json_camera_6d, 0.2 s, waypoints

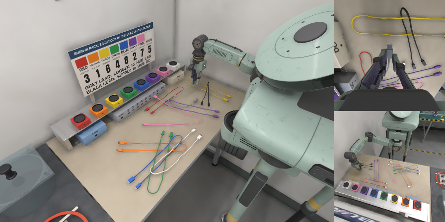R 182 -187 1172, 0 75 66, 76 43 -48, 14. Base. Camera 1582, -1 -74 -67
{"arm": {"position": [0.182, -0.187, 1.172], "rotation": [0.645, -0.509, 0.570, 0.765, 0.427, -0.483], "gripper": 0.014}, "base": [0.000, 0.000, 0.000]}

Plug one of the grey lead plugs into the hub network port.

{"arm": {"position": [0.199, -0.219, 1.184], "rotation": [0.604, -0.540, 0.586, 0.797, 0.398, -0.454], "gripper": 0.008}, "base": [0.000, 0.000, 0.000]}
